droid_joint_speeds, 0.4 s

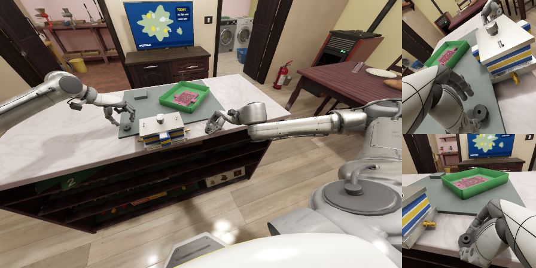R joints 44 82 -68 131 26 -32 110, 566 -215 15, 5 61 -79, 100 -9 0, 14, tips 15 29 134, 17 72 135, 7 47 71, -11 44 63. L joints 70 55 -57 94 99 -63 -22, 696 159 65, 0 0 -100, -31 95 0, 45, tips 14 -20 134, 25 -81 135, 6 -82 135, -11 -43 72. Torso joints 631. Base. Head -19 46. Camera 131 -27 471, 66 -22 -72, -32 -95 0

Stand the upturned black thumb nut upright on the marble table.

[0.25, -0.01, -0.09, -0.09, 0.28, -0.05, -0.19, 0.99, -0.002, -0.026, 0.007, -0.003, 0.027, 0.007, 0.000, 0.003, -0.004, 0.000, 0.002, -0.001, 0.00, 0.00, 0.00, 0.01, 0.00, 0.00, 0.00, 0.57, 0.000, 0.000, 0.000, 0.000, 0.000, 0.000, 0.000, 0.000, 0.000, 0.000, 0.000, 0.000, 0.000, 0.000, 0.000, 0.000, 0.00, 0.00]
